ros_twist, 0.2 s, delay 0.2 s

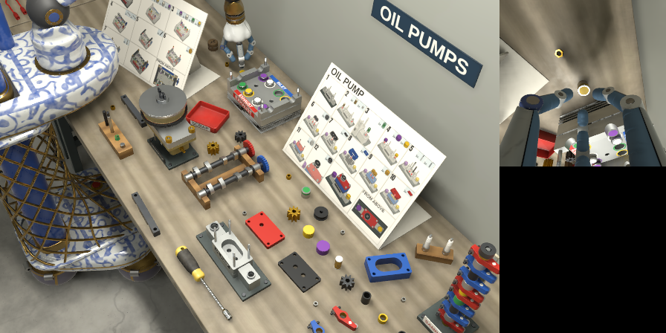R 579 -153 72, 6 -8 -100, 57 -81 9, 35, tips 0 -25 146, 22 13 147, -22 13 146. Base. Camera -229 -1432 1236, 37 56 -74, 84 -55 1

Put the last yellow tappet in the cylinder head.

twist: {linear: {x: -0.006, y: -0.001, z: -0.051}, angular: {x: 0.00, y: 0.00, z: 0.00}}
gripper: {position: 0.040}
thumb: {thumb_x: 0.000, thumb_y: -0.017, thumb_z: 0.000}
index: {index_x: 0.011, index_y: 0.008, index_z: 0.001}
middle: {middle_x: -0.010, middle_y: 0.004, middle_z: 0.000}
cmd_vel: {linear: {x: 0.000, y: 0.000}, angular: {z: 0.00}}
